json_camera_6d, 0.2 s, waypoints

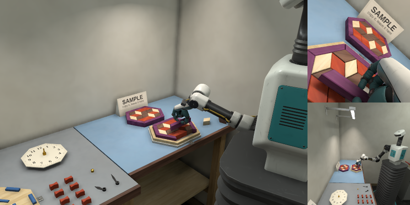R 137 107 1416, -2 92 40, -69 -30 66, 7, tips 18 31 107, 18 61 108, 7 45 62, -10 42 56, -22 42 51. Base. Camera 730, 2 -92 -39
{"arm": {"position": [0.137, 0.107, 1.416], "rotation": [-0.723, 0.260, -0.640, -0.691, -0.303, 0.657], "gripper": 0.007, "thumb": [0.018, 0.031, 0.107], "index": [0.018, 0.061, 0.108], "middle": [0.007, 0.045, 0.062], "ring": [-0.010, 0.042, 0.056], "little": [-0.022, 0.042, 0.051]}, "base": [0.000, 0.000, 0.000]}

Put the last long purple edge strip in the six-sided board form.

{"arm": {"position": [0.136, 0.107, 1.418], "rotation": [-0.723, 0.260, -0.640, -0.691, -0.300, 0.658], "gripper": 0.000, "thumb": [0.018, 0.035, 0.104], "index": [0.019, 0.054, 0.105], "middle": [0.007, 0.045, 0.062], "ring": [-0.011, 0.042, 0.056], "little": [-0.021, 0.042, 0.051]}, "base": [-0.003, 0.003, 0.002]}
